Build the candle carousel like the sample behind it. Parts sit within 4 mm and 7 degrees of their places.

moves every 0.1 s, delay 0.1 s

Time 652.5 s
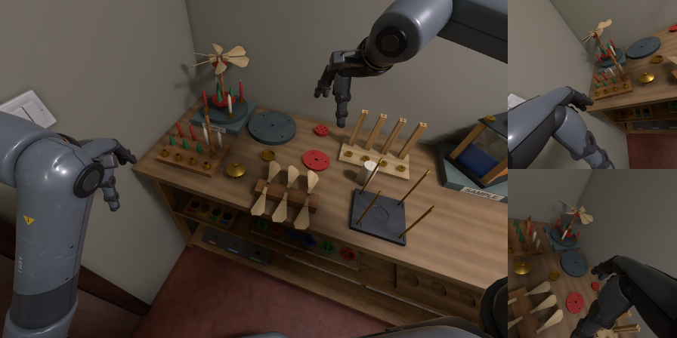C549 R546575363500600500486500599096t517487622i529606624m506607625r482607621e616535280 L431594323499600499515499401096t517513622i529394623m506393625r482393621e415616249 E491549

hold
B500500498
B499500492
B497500483
B496500473
R502499499 L502499499 B496500465
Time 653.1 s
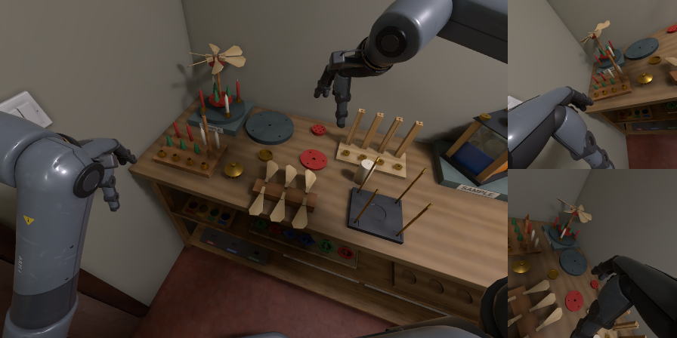C549 R546575363500600500486500599096t517487622i529606623m506607625r482607621e617535279 L432594323500600499515499401096t517513622i529394623m506393625r482393621e416616249 E491549

B495500458
R501500500 B493500452
R501500499 B492500446
B491500440
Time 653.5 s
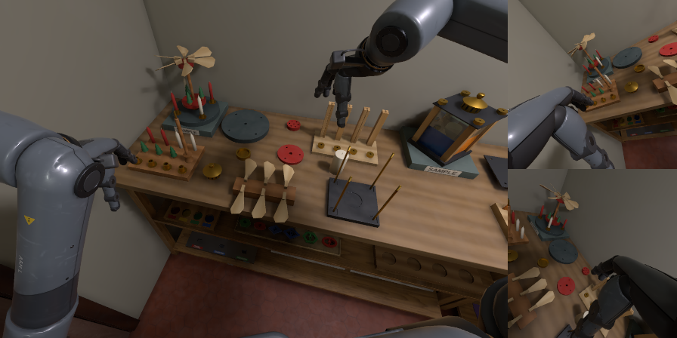C549 R546575363500600500486500599096t517487622i529606623m506607625r482607621e618535277 L432594323500600499515499401096t517513622i529394623m506393625r482393621e416616250 E491549

L501499499 B491501434
B490501429
L501500501 B489501425
B489501422
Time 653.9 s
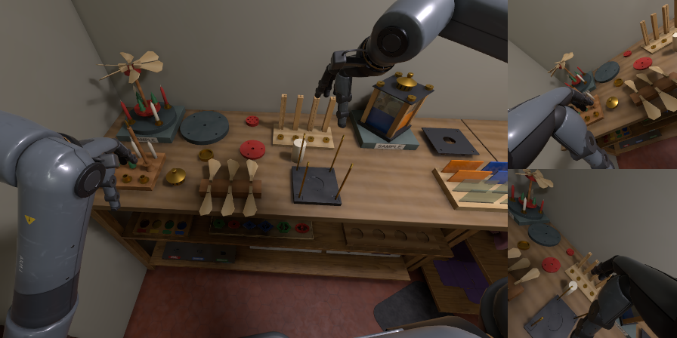C549 R546575363500600500486500599096t517487622i529606623m506607625r482607621e618535276 L432594323500600499515499401096t517513622i529394623m506393625r482393621e416616251 E491549

B489501419
R501500499 B489501418
B488501417
B488501417
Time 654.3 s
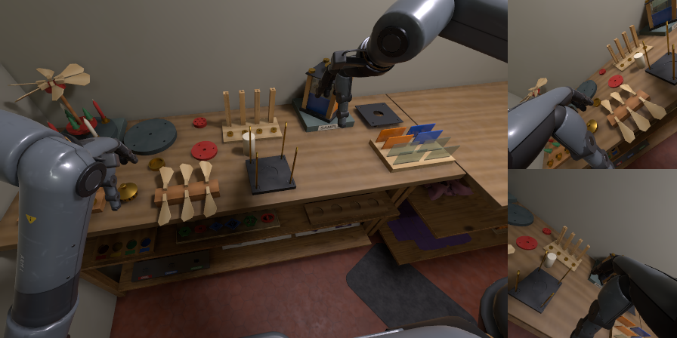C549 R547575363500600500486500599096t517487622i529606623m506607625r482607621e619535275 L432594323499600499515499401096t517513622i529394623m506393625r482393621e416616251 E491549

B488501418
R499499499 B489501420
B489501423
B490501427
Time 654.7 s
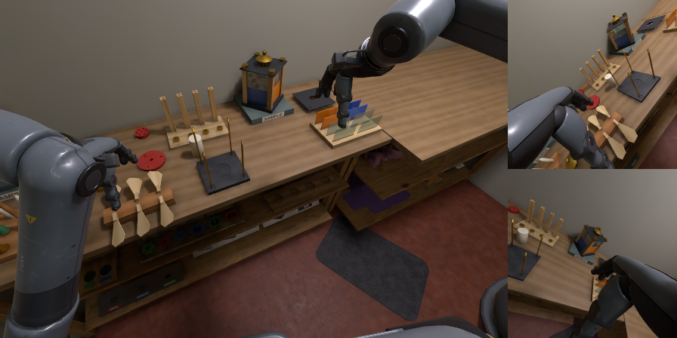C549 R546575363500600500486500599096t517487622i529606623m506607625r482607621e618535276 L432594324499600499515499401096t517513622i529394623m506393625r482393621e416616251 E491549

B490501432
B491501437
L499500499 B492501442
B493501448
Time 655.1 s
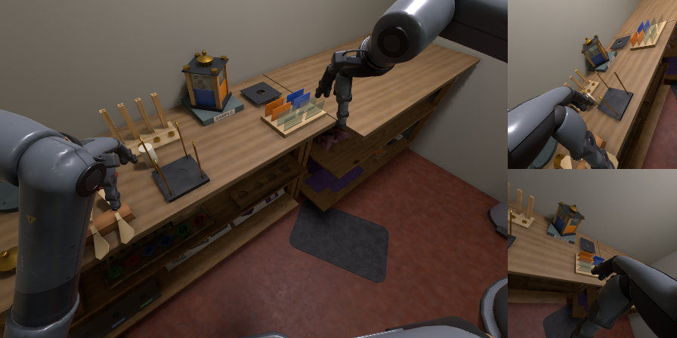C549 R546575363500600500486499599096t517487622i529606623m506607625r482607621e618535277 L432594323499600499515499401096t517513622i529394623m506393625r482393621e415616250 E491549

B494501455
R499500500 B495501463
R498500501 L499500500 B496501470
B497501478
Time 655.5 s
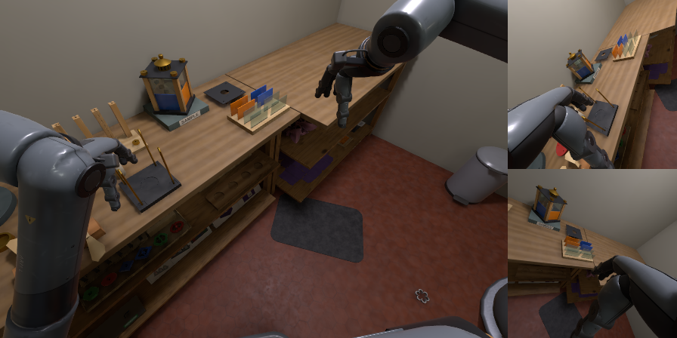C549 R546575363500600500486499599096t517487622i529606623m506607625r482607621e617535279 L432594323499600499515499401096t517513622i529394623m506393625r482393621e415616250 E491549

B498501487
R498500500 L498500500 B499500494
B507500499
B520500500
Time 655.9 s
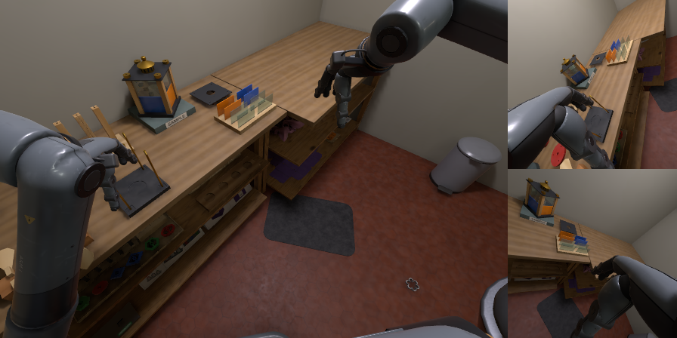C549 R546575364500600501486499599096t517487622i529606623m506607625r482607621e616535282 L431594323499600499515499401096t517513622i529394623m506393625r482393621e414616250 E491549

B535500499
B546500497
L500503506 B554500497
B558500497
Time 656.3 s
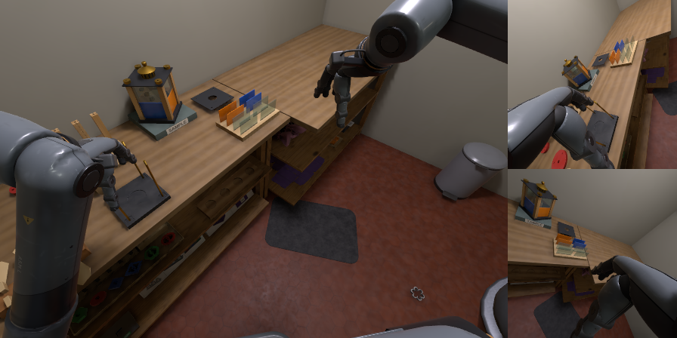C549 R546575364500600501486499599096t517487622i529606623m506607625r482607621e616535284 L431594323499600499515499401096t517513622i529394623m506393625r482393621e414616252 E491549

B557500498
B552500498
B542500499
B529500499
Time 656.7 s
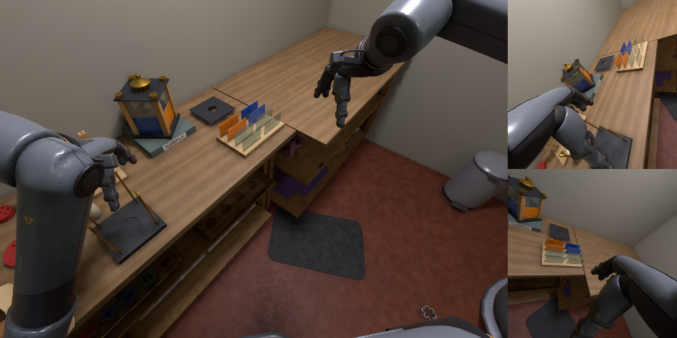C549 R546576363500600500486500599096t517487622i529606623m506607625r482607621e616535282 L431594323500600499515499401096t517513622i529394623m506393625r482393621e415616250 E491549

B514500499
B505500505
B504500518
B508500537
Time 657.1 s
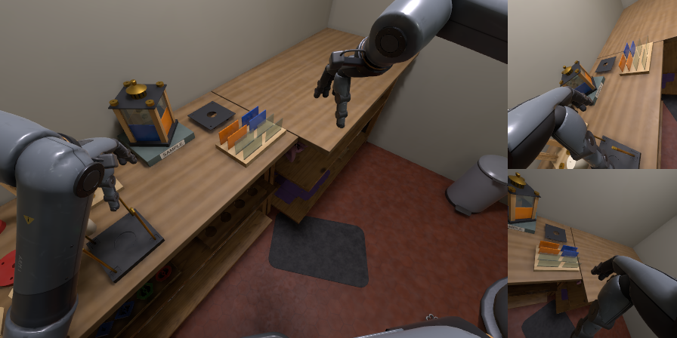C549 R546575364500600500486500599096t517487622i529606623m506607625r482607621e615535282 L431594323499600499515499401096t517513622i529394623m506393625r482393621e414616248 E491549

R497501504 L497502503 B513501552
B517501563
R496501503 L497502502 B519501567
B519501568
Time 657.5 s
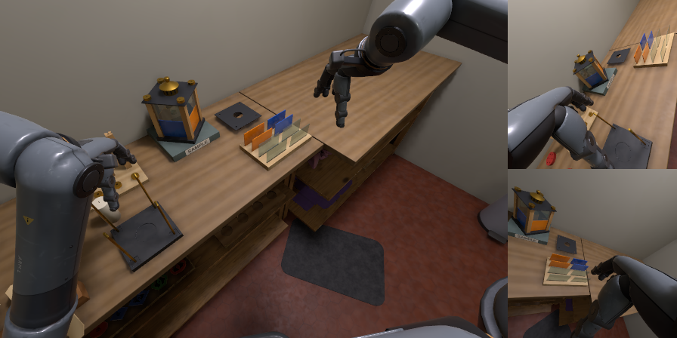C549 R546575363500600500486500599096t517487622i529606623m506607625r482607621e614535284 L431594323499600499515499401096t517513622i529394623m506393625r482393621e414616246 E491549

R500499497 B518501566
L500499498 B517501562
B515501553
R501500501 B511501542
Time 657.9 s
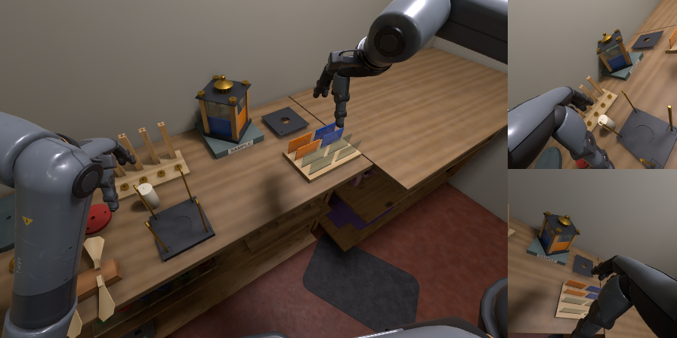C549 R545575364500600500486500599096t517487622i529606623m506607625r482607621e615536284 L431594323500600499515499401096t517513622i529394623m506393625r482393621e414616248 E491549

L501500500 B507500527
R502498497 B503500512
R503498496 L503498498
hold
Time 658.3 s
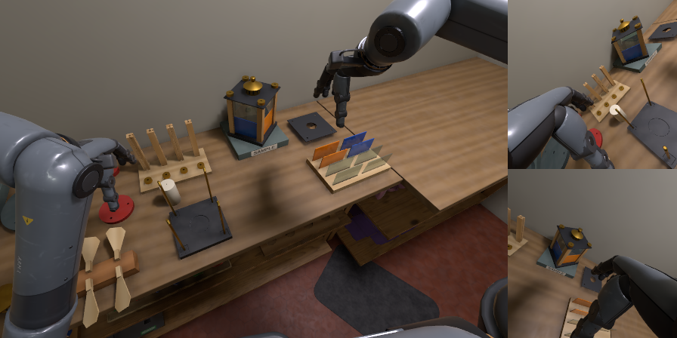C549 R546575364500600500486500599096t517487622i529606623m506607625r482607621e617535280 L431594323500600499515499401096t517513622i529394623m506393625r482393621e415616248 E491549

hold
hold
hold
hold
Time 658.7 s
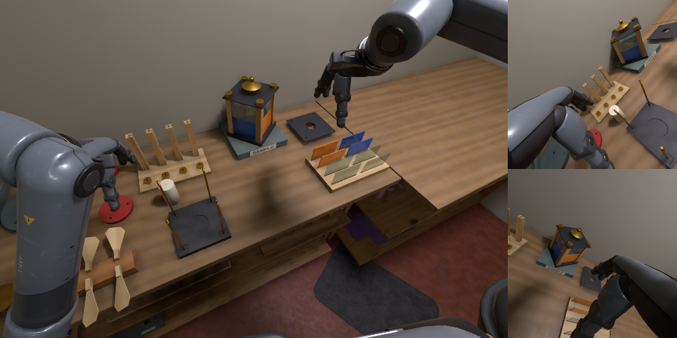C549 R546575363500600500486500599096t517487622i529606623m506607625r482607621e616535280 L431594323500600499515499401096t517513622i529394623m506393625r482393621e415616248 E491549

hold
hold
hold
E501500
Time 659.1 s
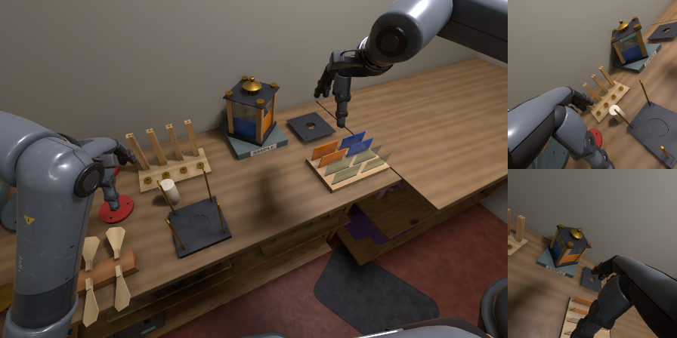C549 R546575363500600500486500599096t517487622i529606623m506607625r482607621e616535281 L431594323499600499515499401096t517513622i529394623m506393625r482393621e415616249 E491549

E514497
E540492
E573485
E605478
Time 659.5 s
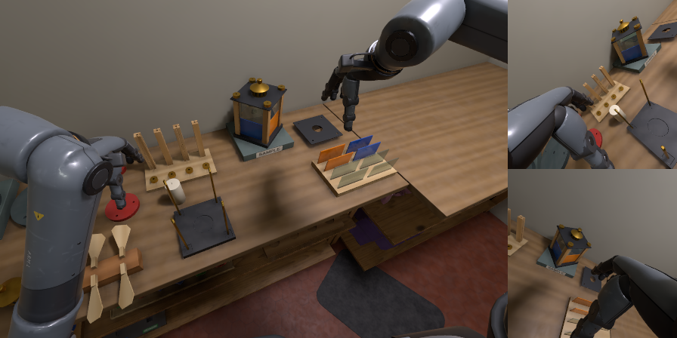C548 R558576358500600500496500600096t517487622i529606623m506607625r482607621e620536269 L440595329499600499505499400096t517513622i529394623m506393625r482393621e417616256 E497548

E629473
E641470
E640470
E627473
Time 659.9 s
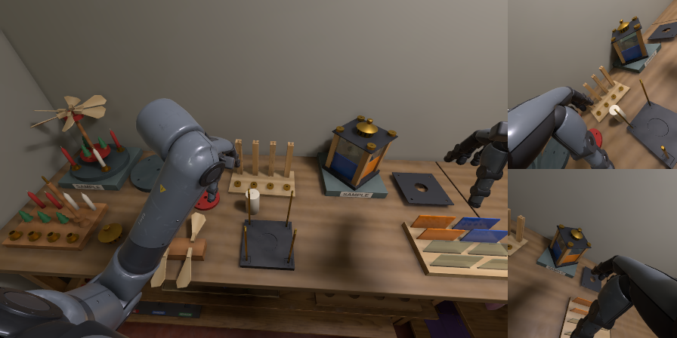C541 R616578308500600500548500588096t517487622i529606623m506607625r482607621e623538199 L501597344499600500453499412096t517513622i529394623m506393625r482393621e443619295 E528541

E602479
E567486
hold
hold
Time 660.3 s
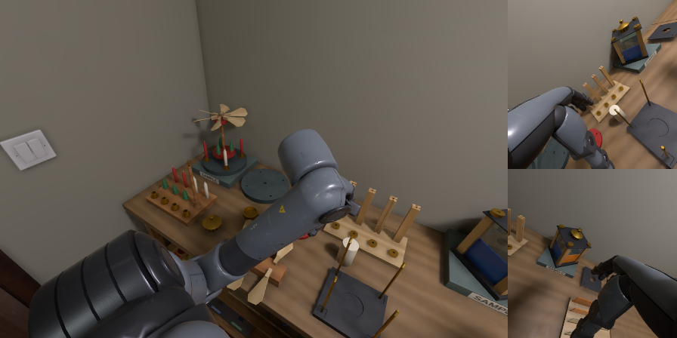C536 R639580253500600500580500560096t517487622i529606623m506607625r482607621e600540151 L548599333499600500421499439096t517513622i529394623m506393625r482393621e475621312 E552536

hold
hold
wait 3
Lm500502500
Lm500519499r501511501
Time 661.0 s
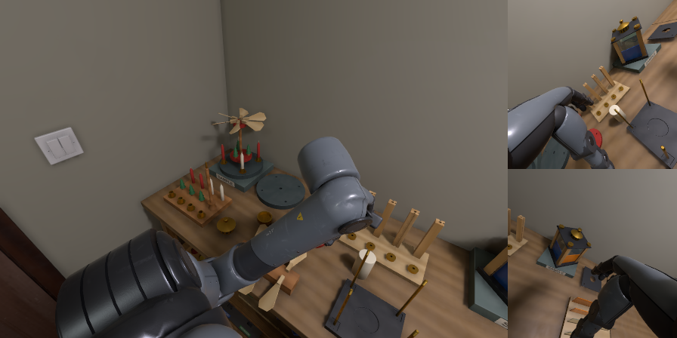C536 R639580249500600500582500558096t517487622i529606623m506607625r482607621e598540148 L551599332499600500419499441096t517513622i529394623m506393625r482393621e477621312 E554536

Lm500544486r504542495
Li500501500m500556464r505563468
Lm500543457r504553450
Lm500520468r501526456
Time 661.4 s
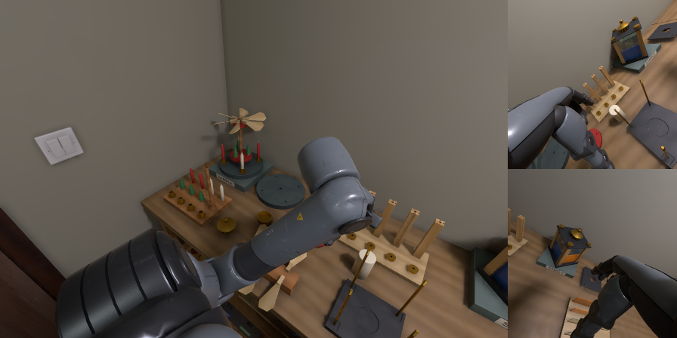C536 R639580249500600500582500558096t517487622i529606623m506607625r482607621e598540148 L551599332499600500419499441073t517513622i529395624m506451593r487455593e477621312 E554536

hold
Lm500502493r500501493
Li500501501m500500495r500499494
L496499505t500494502i499511502
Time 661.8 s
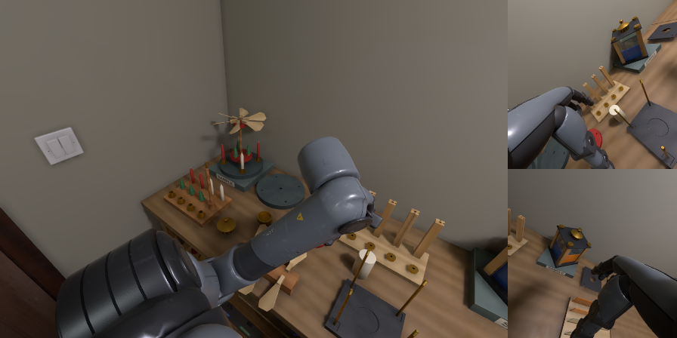C536 R639580249500600500582500558096t517487622i529606623m506607625r482607621e598540148 L551599332499600500419499441071t517513622i529395624m506457577r487461570e477621312 E554536

L490499512t500489502i498517502r500499497
L482499521500499500500t500488501
L473499529499498499500t500488500i499510499
L466500533499496499500t500490499i499509499
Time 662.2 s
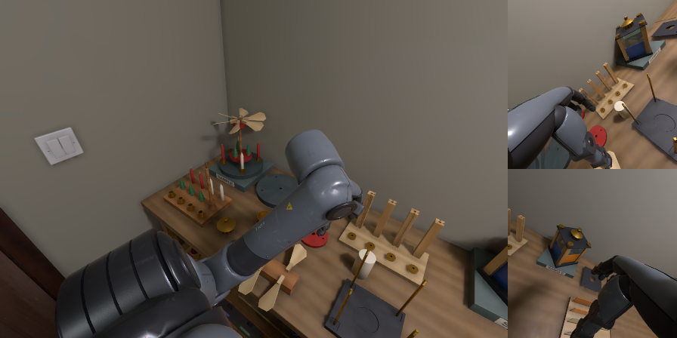C536 R639580249500600500582500558096t517487622i529606623m506607625r482607621e598540148 L543599340500600499420499440049t517500624i527412625m506456575r487459567e472621312 E554536

L462503533499494498500t500488500i499510500e485505489
L459505532499493498500t500487500i499512500e484506486
L457507529499492498500t500488500i499512500
L456510526498492498500t500490500i500505500
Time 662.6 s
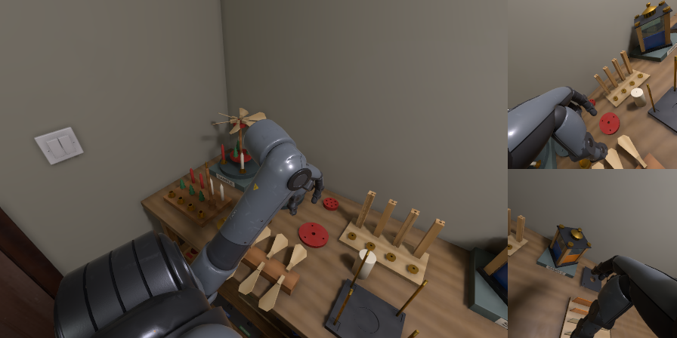C536 R639580249500600500582500558096t517487622i529606623m506607625r482607621e598540148 L526601354503600497426500433028t517486624i526426625m506456575r487459567e465624306 E554536

L455512524498492498500t500492500i500505500
L454514522499492498500t500497500i500501500
L454515520499492498500t500494499i499512498m500500499r500500499
L454516518498492499500t499500500i500502500m500501500r500501500
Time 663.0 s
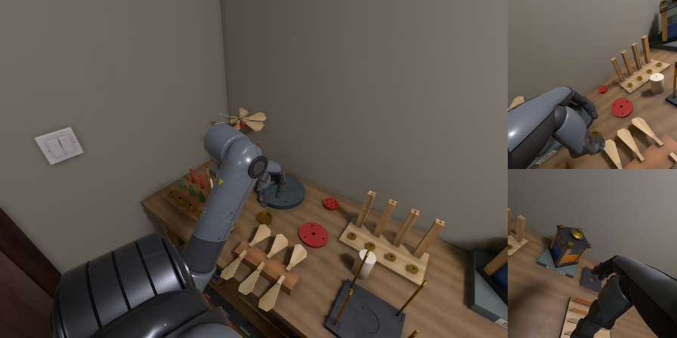C536 R639580249500600500582500558096t517487622i529606623m506607625r482607621e598540148 L506607364508600495435501424019t517479623i525431625m506456575r487459567e458626298 E554536

L454517517498492499500t500497500i500503500
L454517517498492498500t501485497i499512496m500500498r500500498
L454517516498492498500t500498500i500498500m500499500r500499500
L453517516498492498500
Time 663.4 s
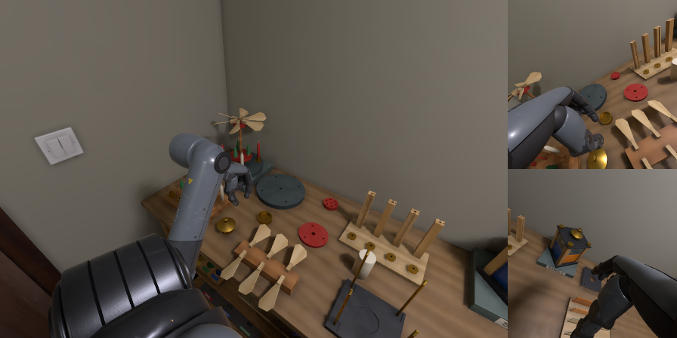C536 R639580249500600500582500558096t517487622i529606623m506607625r482607621e598540148 L486614371511599492444500417004t517469622i525441623m506456574r487460565e453626292 E554536

L454517517498492498500m500500501
L454517518499492498500r500500501
L455518519499492498500
L456519520498492498500
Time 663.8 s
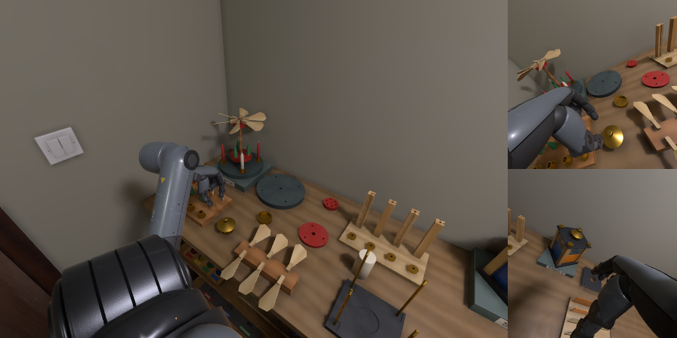C536 R639580249500600500582500558096t517487622i529606623m506607625r482607621e598540148 L466622379516598491454499411015t517475623i525432625m506456575r487459567e448625290 E554536

L456519522498492498500
L458520524498492498500e494495511
L460521526499492499500
L462522528499492499500
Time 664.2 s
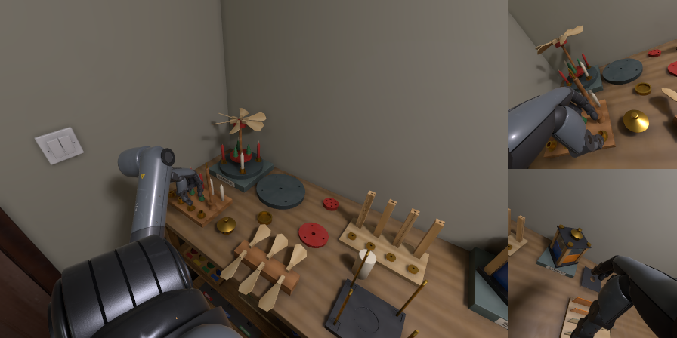C536 R639580249500600500582499558096t517487622i529606623m506607625r482607621e598540148 L447631389521597490465498406015t517476623i525432625m506456575r487459567e445623295 E554536

L463522529498493498500
L466522530499494499500
L469522531500495500500
L476519528500497500500
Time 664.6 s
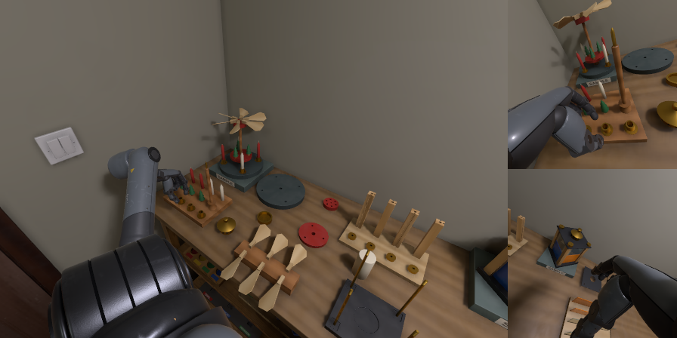C536 R639580249500600500582499558096t517487622i529606623m506607625r482607621e598540148 L432641402524596489474496404015t517476623i525432625m506456575r487459567e441617304 E554536

L484514521
L491508512
hold
hold
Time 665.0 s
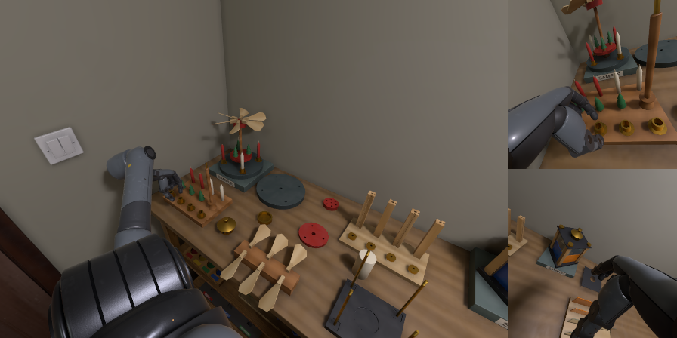C536 R639580249500600500582500558096t517487622i529606623m506607625r482607621e598540148 L427645408524596489475496403015t517476623i525432625m506456575r487459567e439613309 E554536

L501500500
L501500501
L502505504
L504512509500500501500
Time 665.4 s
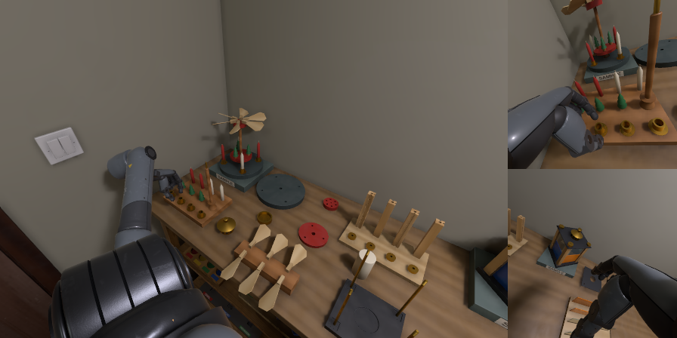C536 R639580249500600500582500558096t517487622i529606623m506607625r482607621e598540148 L428646409524597490475496403015t517476623i525432625m506456575r487459567e439613310 E554536

L504517509
L502519505
L501515501
L500507499
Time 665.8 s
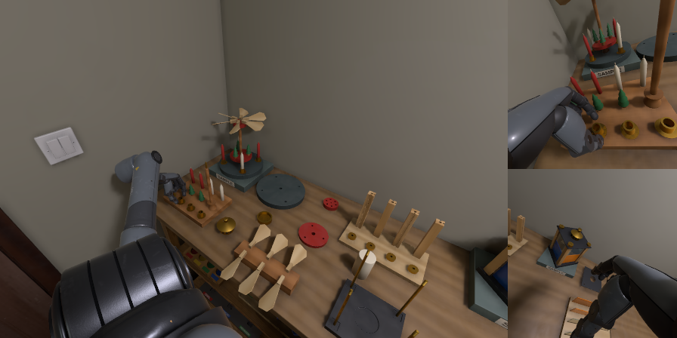C536 R639580249500600500582500558096t517487622i529606623m506607625r482607621e598540148 L429653411523597489475496403015t517476623i525432625m506456575r487459567e441613311 E554536

hold
hold
hold
Lt500494500i499505500
Lt500489500i499510500
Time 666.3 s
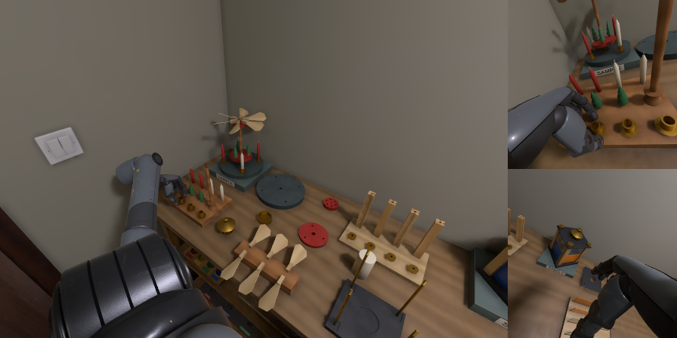C536 R639580249500600500582500558096t517487622i529606623m506607625r482607621e598540148 L429653411523597490475496403014t517475623i525433625m506456575r487459567e441613311 E554536

Lt501497500i500503500r500500499
Lt501494499i500505499m500500497r500500497
Lt501499499i500503499m500501500r500501500
Lt500494498i499507498m500500498r500500498
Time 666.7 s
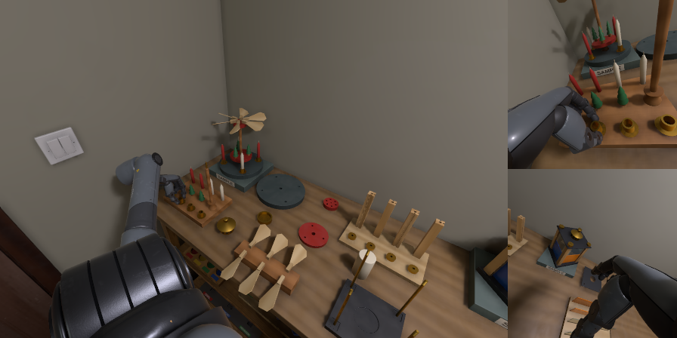C536 R639580249500600500582500558096t517487622i529606623m506607625r482607621e598540148 L429653411523597490475496403006t517469623i525438625m506456573r487460565e441613311 E554536

L500495500t500495499m500500497r500500497
L500487500m500500497r500500497
L502478501m500500497r500500497
L505470503t502495499m500500497r500500497
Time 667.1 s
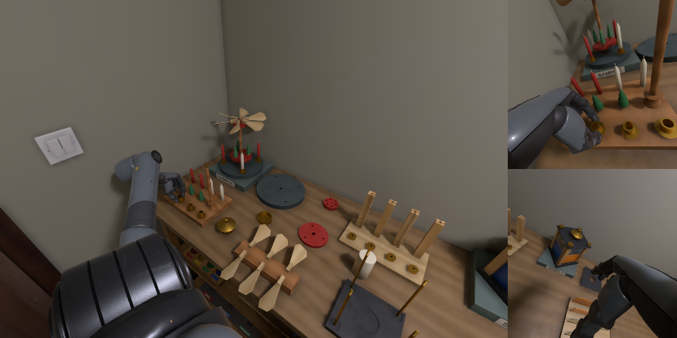C536 R639580249500600500582500558096t517487622i529606623m506607625r482607621e598540148 L429648411523597490475496403005t516469623i525439624m506456570r487460562e440613311 E554536

L508463505m500500497
L513457507
L524461508m500500497r500499498
L536470510
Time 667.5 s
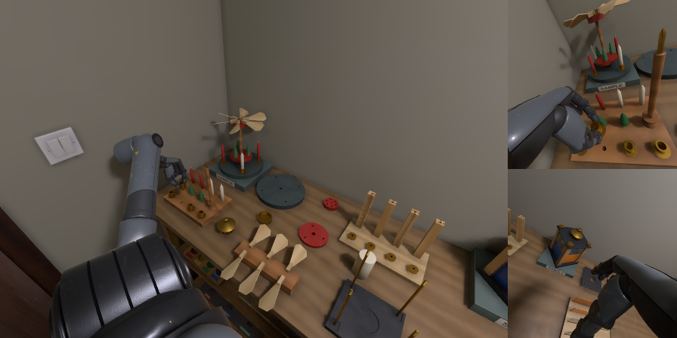C536 R639580249500600500582499558096t517487622i529606623m506607625r482607621e598540148 L436631414523597490475496403005t517469623i525439624m506456567r487459560e440610315 E554536

L545482511e519501512
L551490512e522503511
L553496512
L553500511500500499500
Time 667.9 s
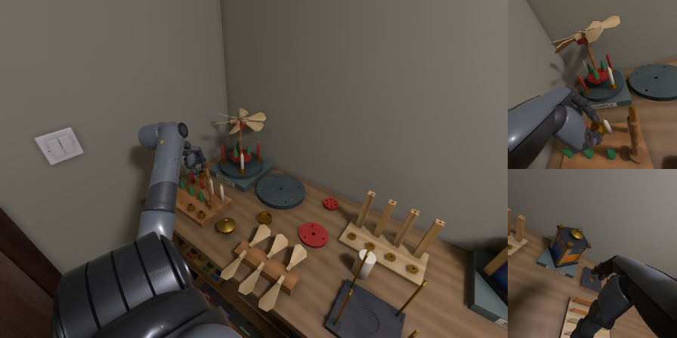C536 R639580249500600500582500558096t517487622i529606623m506607625r482607621e598540148 L454626419523597490475496403005t517469623i525439624m506456565r487459558e446611319 E554536

L553501511
L552503511
L552504510
L553504510
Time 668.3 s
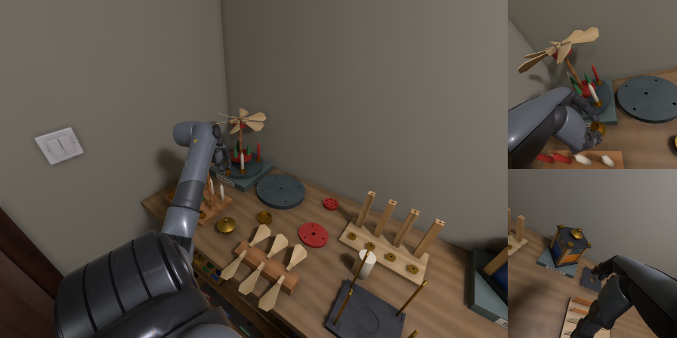C536 R639580249500600500582499558096t517487622i529606623m506607625r482607621e598540148 L480628424524597490475496403005t517469623i525439624m506456565r487459558e458612323 E554536

L553504510
L553504511
L552504511
L552504510
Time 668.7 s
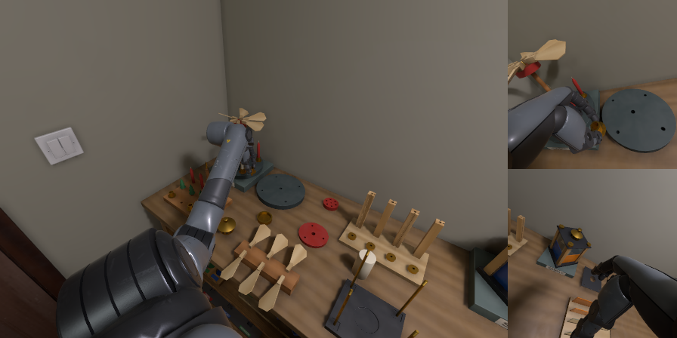C536 R639580249500600500582499558096t517487622i529606623m506607625r482607621e598540148 L503630429523597490475496403005t517469623i525439624m506456565r487459558e469610327 E554536

L552506510
L552508510501500499500
L552511509
L551514509
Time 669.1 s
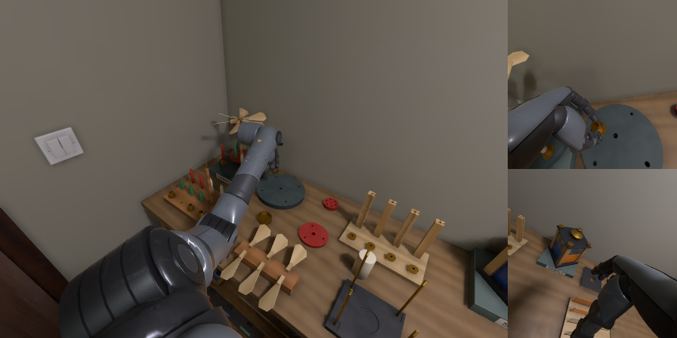C536 R639580249500600500582499558096t517487622i529606623m506607625r482607621e598540148 L526633433524597490474496403005t517469623i525439624m506456565r487459558e482605331 E554536

L547520507
L542526505
L532527503
L520523501
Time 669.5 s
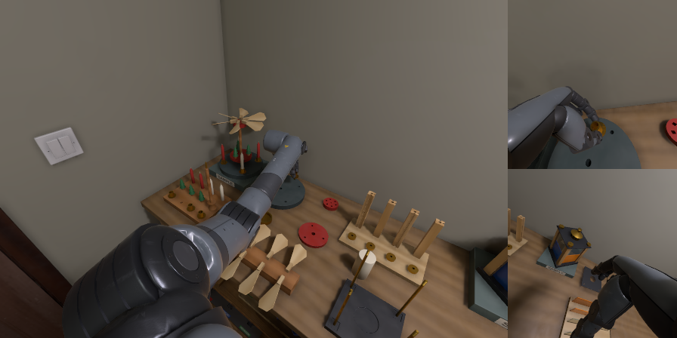C536 R639580249500600500582500558096t517487622i529606623m506607625r482607621e598540148 L544644435524597490474496403005t517469623i525439624m506456565r487459558e493599334 E554536

L509516500
hold
hold
hold
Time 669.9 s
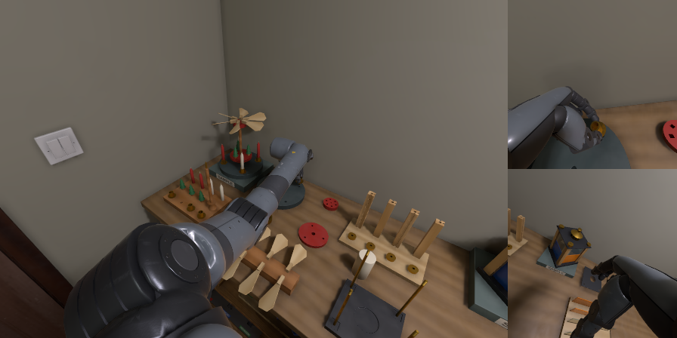C536 R639580249500600500582500558096t517487622i529606623m506607625r482607621e598540148 L547648435524597490474497403005t517469623i525439624m506456565r487459558e495598334 E554536

L500501500500499500500
L501504500499500502500
L502506499498500503500
L501505500498500502500
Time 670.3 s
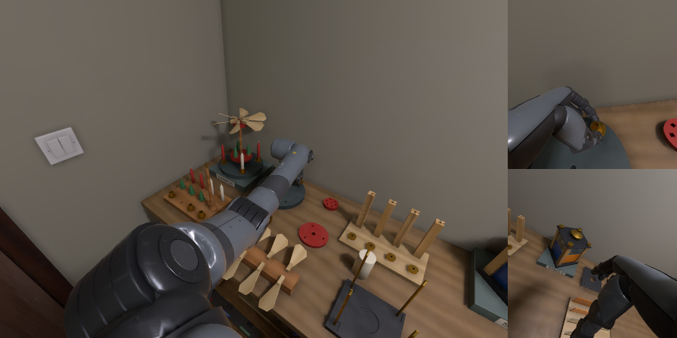C536 R639580249500600500582500558096t517487622i529606623m506607625r482607621e598540148 L547649435522597489475495403005t517469623i525439624m506456565r487459558e496597334 E554536

L500504500
L500503500
L499505499
L499506500
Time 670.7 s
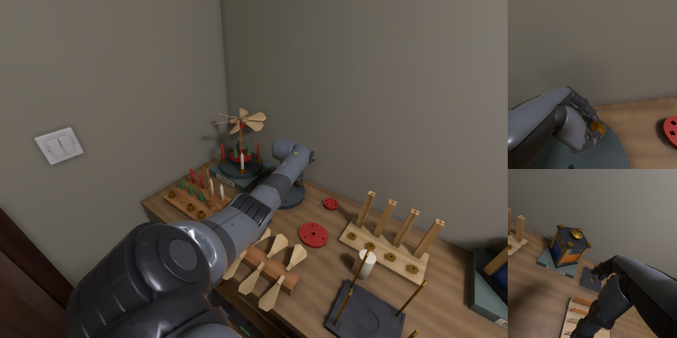C536 R639580249500600500582500558096t517487622i529606623m506607625r482607621e598540148 L547651435521597488475494403005t517469623i525439624m506456565r487459558e497596335 E554536

L500507500
L500505500
L500504500
hold
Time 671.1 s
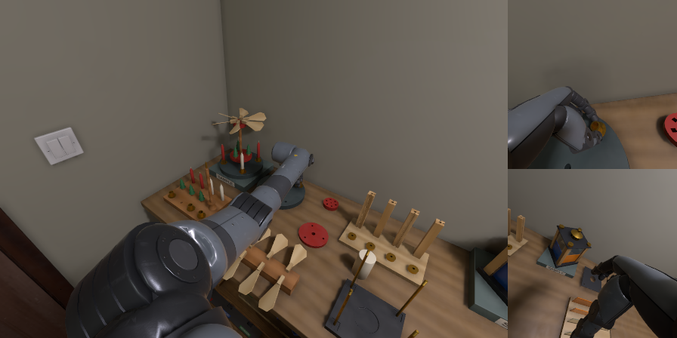C536 R639580249500600500582500558096t517487622i529606623m506607625r482607621e598540148 L547654435521597488475493403005t517469623i525439624m506456565r487459558e498595335 E554536

hold
hold
Lt501497499i500503499
L500500500500499500500t500499500i500500501
Lt500501500i500499500
